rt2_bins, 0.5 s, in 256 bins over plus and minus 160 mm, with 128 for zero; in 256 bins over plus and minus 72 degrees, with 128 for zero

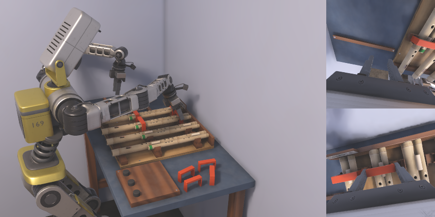R 630 42 77, 36 -4 -93, -10 -100 0, 75. L 398 307 147, -17 2 -98, -10 -100 0, 40. Base. Camera -226 -1457 988, 41 79 -45, 89 -46 0

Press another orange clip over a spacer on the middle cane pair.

0 128 127 143 128 130 128 53 128 128 128 128 128 128 162 128 128 128
